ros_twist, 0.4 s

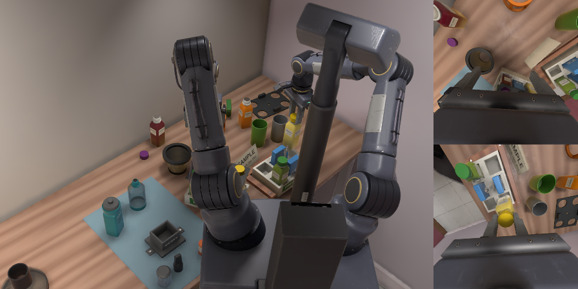R 536 -60 982, 0 0 -100, 88 48 0, 33. L 498 252 961, 0 0 -100, 0 -100 0, 110. Base. Camera -805 204 2092, 73 0 -68, 4 -100 4

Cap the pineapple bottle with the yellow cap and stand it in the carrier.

right_twist: {linear: {x: -0.002, y: 0.000, z: -0.080}, angular: {x: 0.00, y: 0.01, z: -0.02}}
right_gripper: {position: 0.028}
left_twist: {linear: {x: 0.000, y: 0.000, z: 0.000}, angular: {x: 0.00, y: 0.00, z: 0.00}}
left_gripper: {position: 0.110}
cmd_vel: {linear: {x: 0.000, y: 0.000}, angular: {z: 0.000}}
